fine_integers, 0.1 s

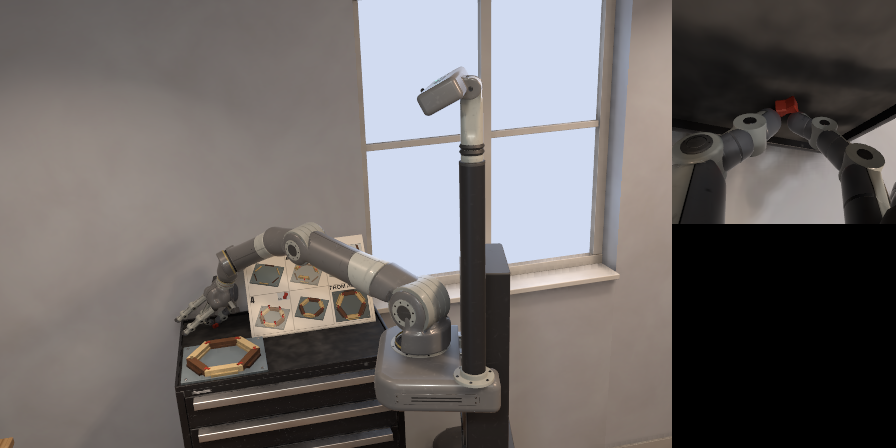R 778 -513 27, 39 -27 -88, 70 70 10, 5, tips 0 -15 176, 30 124 157, 0 13 178, -30 124 157. Base. Camera 15 1476 1007, 15 -94 -30, -99 -13 -7
77787,-51325,2660,10461,24406,-1295,516,0,-1517,17560,3034,12409,15715,0,1329,17782,-3034,12427,15722,0,0,0

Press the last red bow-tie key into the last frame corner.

76714,-50217,2728,10636,25019,-916,541,0,-1561,17577,3034,12424,15693,0,1365,17796,-3034,12458,15693,1,0,0
